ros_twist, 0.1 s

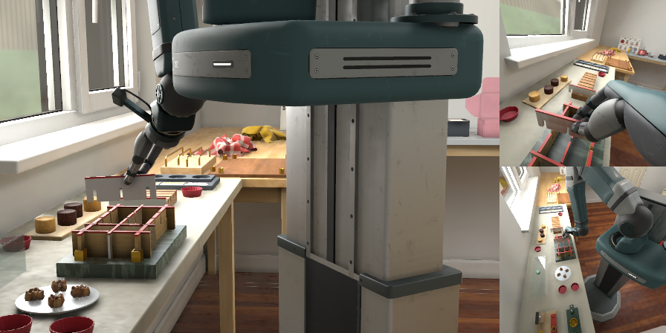R 91 -430 152, 42 -36 -83, -56 -82 7, 0, tips 15 38 124, 21 52 125, 4 53 125. Base. Camera 444 719 356, -45 -88 -16, -89 46 -1

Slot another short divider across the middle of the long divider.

twist: {linear: {x: -0.030, y: -0.006, z: -0.075}, angular: {x: -0.04, y: -0.09, z: -0.13}}
gripper: {position: 0.000}
thumb: {thumb_x: 0.000, thumb_y: 0.000, thumb_z: 0.000}
index: {index_x: 0.000, index_y: 0.000, index_z: 0.000}
middle: {middle_x: 0.000, middle_y: 0.000, middle_z: 0.000}
cmd_vel: {linear: {x: 0.000, y: 0.000}, angular: {z: 0.00}}
